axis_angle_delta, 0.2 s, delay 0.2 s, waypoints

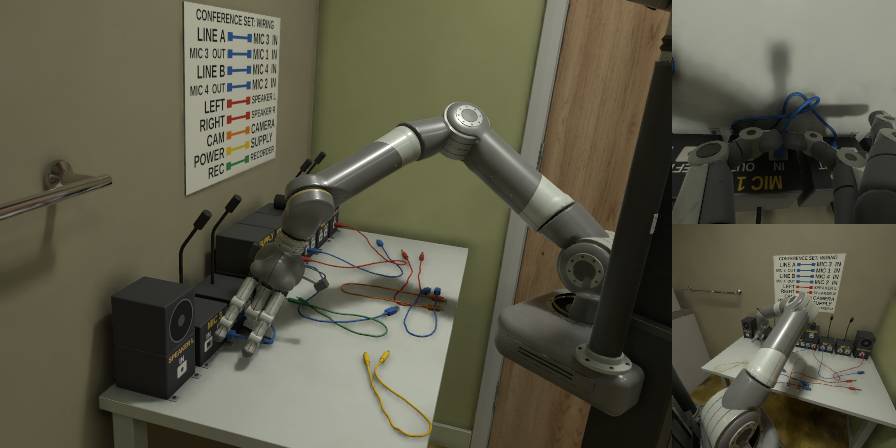R 454 543 31, 20 29 -94, -65 75 9, 0, tips 0 -14 157, 30 113 166, 0 8 159, -30 113 166. Camera -429 1059 574, 74 -60 -30, -61 -79 7

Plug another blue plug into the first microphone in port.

position: 1.2 0.8 0.2; rotation: 0.36 -0.82 0.44 0.2; gripper: 0.1; thumb: 0.0 1.4 -0.8; index: 0.0 -0.8 0.5; middle: 0.0 -2.1 -1.4; ring: 0.0 -0.8 0.5
